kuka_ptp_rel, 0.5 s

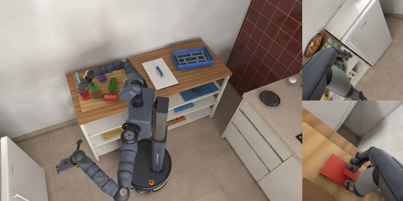R joints 73 60 -86 83 89 -42 -11, 614 -338 32, 0 0 -100, 87 50 1, 28, tips 15 26 124, 24 68 125, 6 68 125, -10 40 66, -22 39 60. L joints 94 97 -74 127 -102 78 -140, 417 414 243, 0 0 -100, -99 -15 0, 96, tips 15 12 123, 21 -106 124, 4 -106 125, -13 -107 122, -28 -104 102. Torso joints 702. Base. Camera -132 838 1572, 7 -60 -79, -99 -12 1

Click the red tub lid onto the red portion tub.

R: GRIP(2.1)
R: SET_thumb({thumb_x 2.0, thumb_y 20.4, thumb_z -4.2})
R: SET_index({index_x -1.8, index_y -11.7, index_z -1.7})
R: SET_middle({middle_x 0.1, middle_y -10.9, middle_z -2.7})
R: SET_ring({ring_x 0.0, ring_y 0.0, ring_z -2.8})
R: SET_little({little_x 0.6, little_y 0.9, little_z -1.4})
